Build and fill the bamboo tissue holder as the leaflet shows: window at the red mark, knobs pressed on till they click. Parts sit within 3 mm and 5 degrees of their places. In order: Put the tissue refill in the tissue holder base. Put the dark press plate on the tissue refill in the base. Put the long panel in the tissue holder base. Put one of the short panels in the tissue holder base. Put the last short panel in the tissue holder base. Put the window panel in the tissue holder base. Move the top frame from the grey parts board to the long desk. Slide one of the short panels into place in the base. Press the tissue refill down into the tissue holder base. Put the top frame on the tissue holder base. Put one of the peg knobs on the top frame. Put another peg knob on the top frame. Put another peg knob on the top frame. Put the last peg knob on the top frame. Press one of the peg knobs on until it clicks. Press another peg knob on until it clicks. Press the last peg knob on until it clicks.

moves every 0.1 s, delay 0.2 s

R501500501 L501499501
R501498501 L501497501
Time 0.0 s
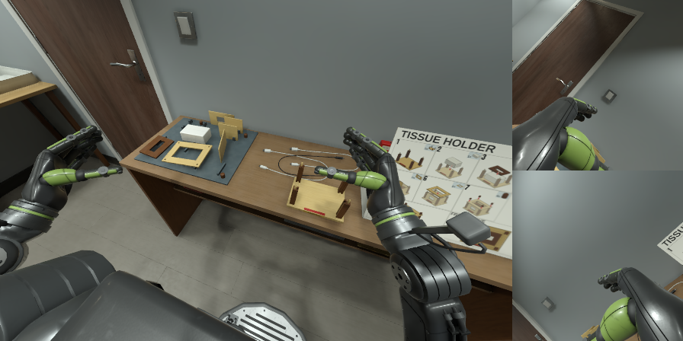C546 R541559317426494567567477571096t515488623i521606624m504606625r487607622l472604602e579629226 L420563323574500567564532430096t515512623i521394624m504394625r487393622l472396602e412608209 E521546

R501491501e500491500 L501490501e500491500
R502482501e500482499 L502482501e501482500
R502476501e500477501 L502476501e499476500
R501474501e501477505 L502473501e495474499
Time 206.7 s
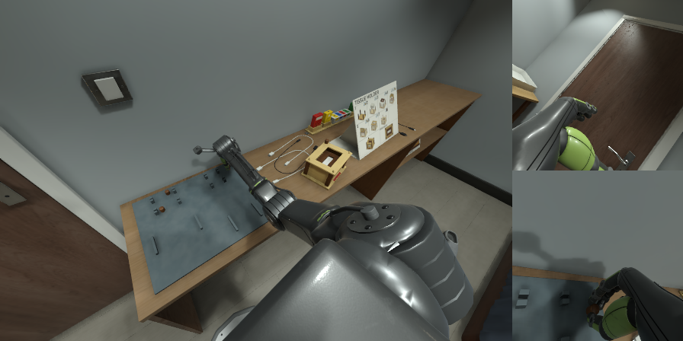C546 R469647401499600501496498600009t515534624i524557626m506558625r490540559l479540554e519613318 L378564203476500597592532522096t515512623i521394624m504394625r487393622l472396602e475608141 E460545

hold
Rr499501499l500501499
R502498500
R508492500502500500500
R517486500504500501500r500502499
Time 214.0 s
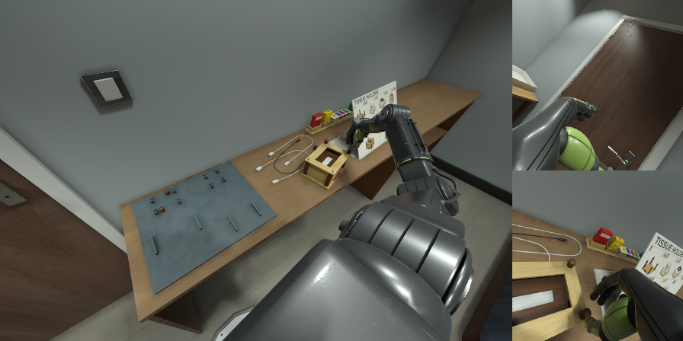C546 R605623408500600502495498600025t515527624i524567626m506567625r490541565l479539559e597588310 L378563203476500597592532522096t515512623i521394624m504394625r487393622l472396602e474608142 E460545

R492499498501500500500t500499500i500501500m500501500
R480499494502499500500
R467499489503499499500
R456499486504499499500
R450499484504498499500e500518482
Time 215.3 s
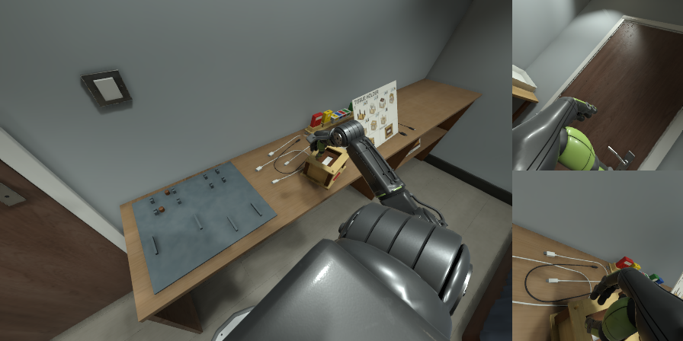C546 R560623394501599516490484598027t515526625i524568626m506568625r490540566l478539560e594604298 L378563203476500597592532522096t515512623i521394624m504394625r487393622l472396602e474608141 E460545

R449502485
R449502485500498501500
R449502485500498502500
R449503485500498502500
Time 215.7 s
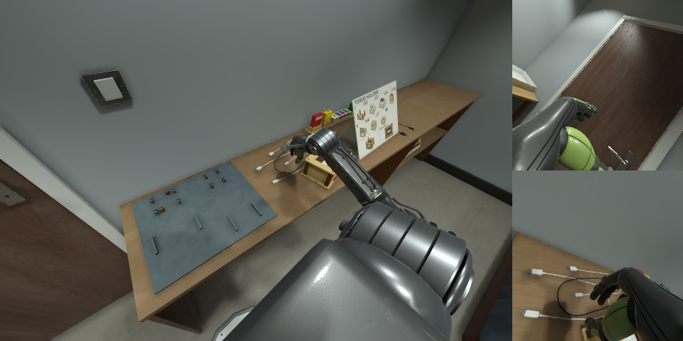C546 R538623387500598519487481597027t515526625i524568626m506568625r490540566l478539560e589608300 L378563203476500597592532523096t515512623i521394624m504394625r487393622l472396602e475608141 E460545

R449503485500497502500
R449503485499497502500
R449503485499498502500
R449503485499498502500
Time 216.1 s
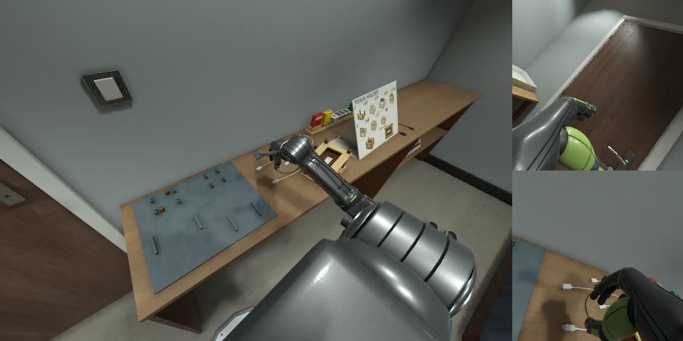C546 R517624380496598519484480597027t515526625i524568626m506568625r490540566l478539560e579613305 L378563203476500597592532523096t515512623i521394624m504394625r487393622l472396602e475608142 E460545

R449504485499498502500
R450504485499498502500
R451504485499498502500
R451504485499497501500e463506504
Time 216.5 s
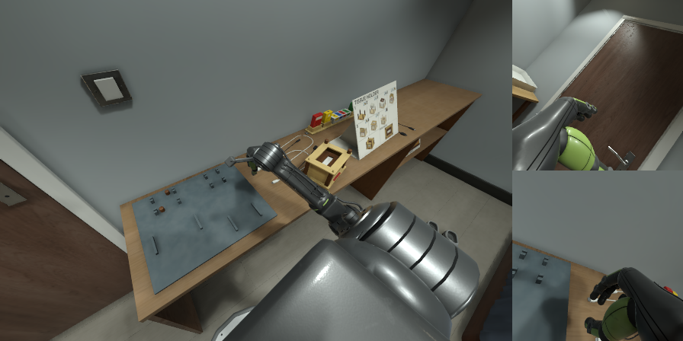C546 R495626374493598518482481597027t515526625i524568626m506568625r490540566l478539560e563618310 L378563203476500597592532523096t515512623i521394624m504394625r487393622l472396602e475608141 E460545

R451504485499498501500e462504503
R451505485498498501500
R452506485498498500500
R453507486498498499500
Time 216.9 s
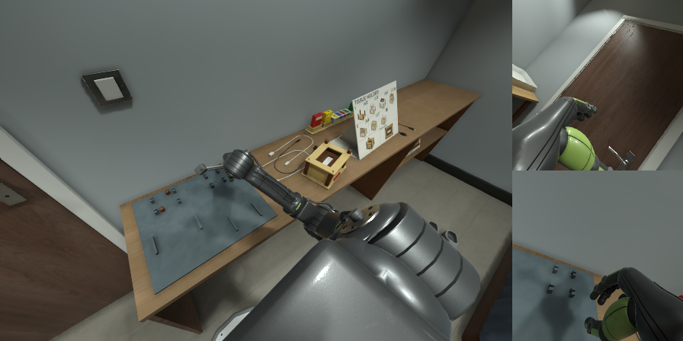C546 R474628367491598516480482596027t515526625i524568626m506568625r490540566l478539560e546621311 L378563203476500597592532523096t515512623i521394624m504394625r487393622l472396602e475608141 E460545

R454507486497498499500
R454507486497498498500e462493500
R454507487497498498500e467486509
R455508487497498498500e470481514
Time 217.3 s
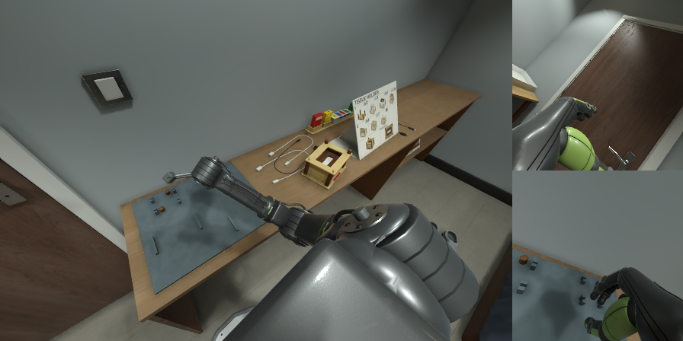C546 R453631361492599512477486596027t515526625i524568626m506568625r490540566l478539560e529621310 L378564203476500597592532523096t515512623i521394624m504394625r487393622l472396602e475608142 E460545

R456508487497498498500e467482507
R456508487496499498500e462485497
R455508487496499498500
R455508487497498498500
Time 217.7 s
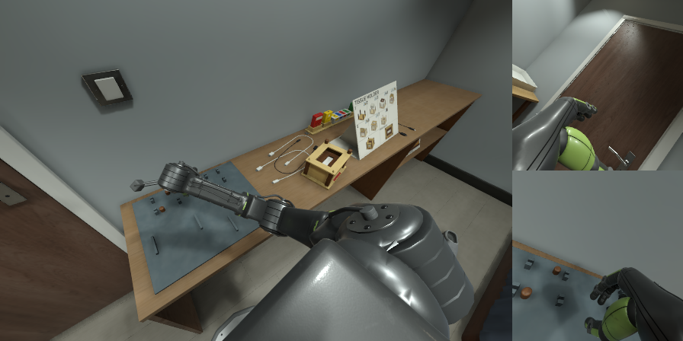C546 R434635355495600508474491596027t515526625i524568626m506568625r490540566l478539560e514614314 L378564203476500597592532523096t515512623i521394624m504394625r487393622l472396602e475608142 E460545

R455507486497498498500e462474496
R465509489e472473502
R483511496499499500500e487484504
R495510500e497493504
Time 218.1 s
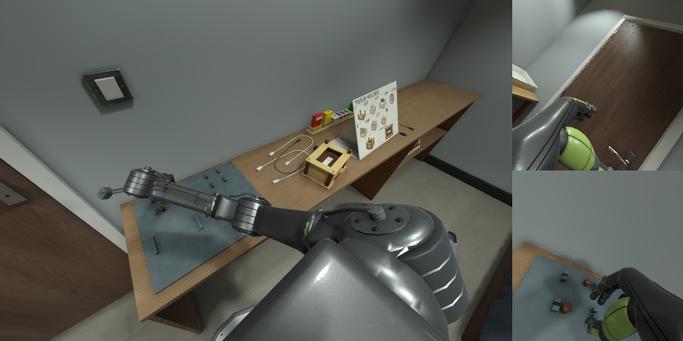C546 R414638349499600502471498596027t515526625i524568626m506568625r490540566l478539560e496605311 L378564203476500597592532523096t515512623i521394624m504394625r487393622l472396602e476608142 E460545

hold
R501500500
hold
hold
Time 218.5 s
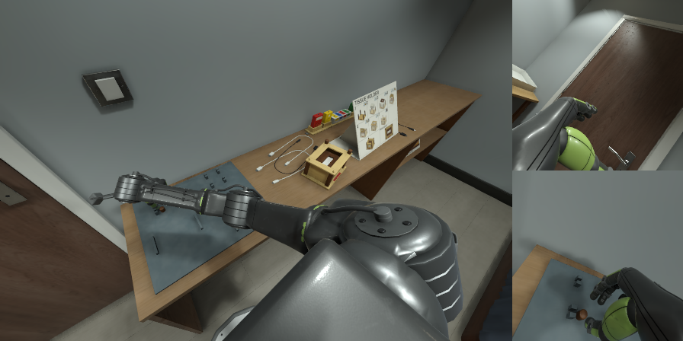C546 R409642348500600501470499596027t515526625i524568626m506568625r490540566l478539560e493601312 L379564203476500597592532522096t515512623i521394624m504394625r487393622l472396602e476608142 E460545

hold
hold
R503499501
hold
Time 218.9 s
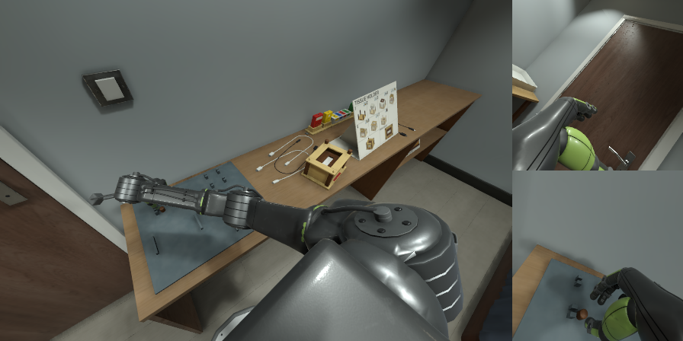C546 R409643348499600501470499595027t515526625i524568626m506568625r490540566l478539560e493601312 L378564203476500597592532523096t515512623i521394624m504394625r487393622l472396602e476609142 E460545

R502499500
hold
hold
R501512501e500498503
R501523501499500500500e500496505
